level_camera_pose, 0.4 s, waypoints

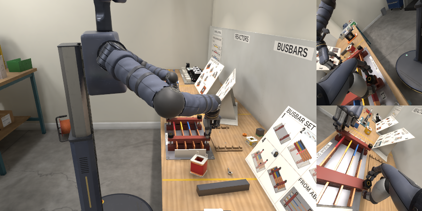R 231 522 985, 1 100 0, 27 0 96, 36, tips 15 21 124, 23 72 125, 6 72 125, -10 41 65, -22 39 58. L 53 522 1207, -1 100 -1, 5 1 100, 37, tips 15 -21 124, 24 -73 126, 6 -72 125, -10 -41 65, -22 -40 58. Base. Camera 1464, 0 36 93, 100 1 0
R558631496501600500527500596036t500500500i500500500m500500500r500500500l500500500 L513630552499600499505501600037t500500500i500500500m500500500r500500500l500500500 B500500500

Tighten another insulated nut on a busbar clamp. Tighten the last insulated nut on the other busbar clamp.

R558630496500600500458500591036m500499500r500499501l500500502 L513631551499600499440501580037i500499499m500501500r500500501l501500502
